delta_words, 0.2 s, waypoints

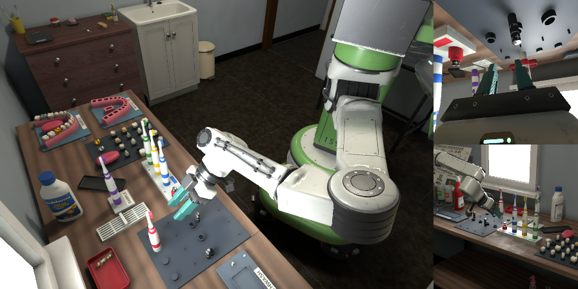R -103 642 424, -63 71 -32, 44 -1 -90, 37. Camera 711, 1 68 73, 100 -1 0

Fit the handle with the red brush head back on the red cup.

R left 5 down 2 near 42 cw 3
